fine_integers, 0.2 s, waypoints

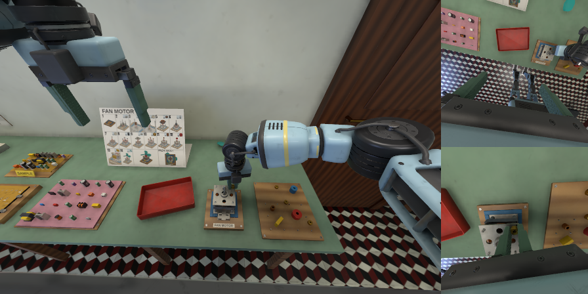R 474 -34 109, 0 -1 -100, 19 -98 1, 14. L 377 212 463, 0 0 -100, 0 -100 0, 110. Base. Head 2 42. Camera 145 3 608, 74 3 -67, 3 -100 0
47372,-3397,10945,31199,2934,-82,1444,37699,21174,46334,31401,29,-15,11000,0,0,0,338,7342

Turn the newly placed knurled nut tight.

47355,-3375,10962,30984,-4721,27,860,37692,21188,46331,31400,30,-14,11000,2,5,0,338,7339
